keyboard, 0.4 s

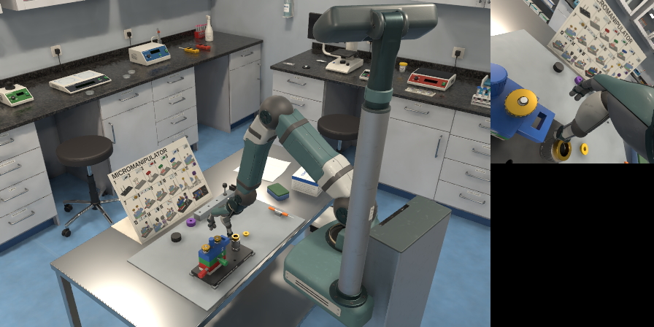R -92 1034 1328, 0 100 0, -72 0 69, 75, tips 15 2 124, 24 92 125, 6 92 125. Base. Camera 1125, 0 49 87, 100 0 0

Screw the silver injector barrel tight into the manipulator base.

> d38 w3 e3 thumb -3 -1 0
